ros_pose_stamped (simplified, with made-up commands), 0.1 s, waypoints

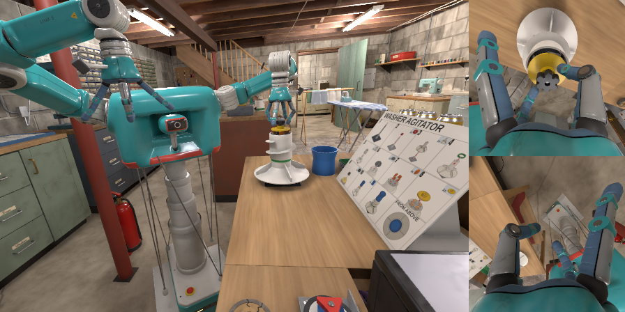R 437 -132 337, 1 0 -100, -100 4 -1, 31, tips 0 -22 124, 92 0 113, 0 22 123, -95 0 110. L 322 379 246, 0 -1 -100, 78 63 0, 46, tips 0 30 123, 87 0 116, 0 -29 123, -87 0 115. Base. Camera 1003 -114 380, -88 37 -30, 41 91 -8
right_pose: {position: {x: 0.4369, y: -0.1315, z: 0.3365}, orientation: {x: -0.695, y: 0.719, z: -0.001, w: 0.002}}
right_gripper: {position: 0.0312}
right_thumb: {thumb_x: 0.0000, thumb_y: -0.0223, thumb_z: 0.1235}
right_index: {index_x: 0.0915, index_y: 0.0000, index_z: 0.1126}
right_middle: {middle_x: 0.0000, middle_y: 0.0222, middle_z: 0.1229}
right_ring: {ring_x: -0.0950, ring_y: 0.0000, ring_z: 0.1097}
left_pose: {position: {x: 0.3218, y: 0.3793, z: 0.2461}, orientation: {x: 0.430, y: 0.903, z: -0.003, w: 0.002}}
left_gripper: {position: 0.0455}
left_thumb: {thumb_x: 0.0000, thumb_y: 0.0299, thumb_z: 0.1233}
left_index: {index_x: 0.0867, index_y: 0.0000, index_z: 0.1159}
left_middle: {middle_x: 0.0000, middle_y: -0.0290, middle_z: 0.1231}
left_ring: {ring_x: -0.0872, ring_y: 0.0000, ring_z: 0.1155}
base: {forward: 0.0000, left: 0.0000, turn_left: 0.000}

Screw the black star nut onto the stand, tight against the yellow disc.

right_pose: {position: {x: 0.4373, y: -0.1306, z: 0.3369}, orientation: {x: -0.695, y: 0.719, z: -0.002, w: 0.002}}
right_index: {index_x: 0.0960, index_y: 0.0000, index_z: 0.1085}
right_middle: {middle_x: 0.0000, middle_y: 0.0223, middle_z: 0.1229}
right_ring: {ring_x: -0.0964, ring_y: 0.0000, ring_z: 0.1089}
left_pose: {position: {x: 0.3225, y: 0.3788, z: 0.2471}, orientation: {x: -0.040, y: 0.999, z: -0.002, w: 0.002}}
left_gripper: {position: 0.0450}
left_thumb: {thumb_x: 0.0000, thumb_y: 0.0293, thumb_z: 0.1233}
left_index: {index_x: 0.0957, index_y: 0.0000, index_z: 0.1089}
left_middle: {middle_x: 0.0000, middle_y: -0.0292, middle_z: 0.1230}
left_ring: {ring_x: -0.0953, ring_y: 0.0000, ring_z: 0.1095}
base: {forward: 0.0003, left: -0.0001, turn_left: 0.001}
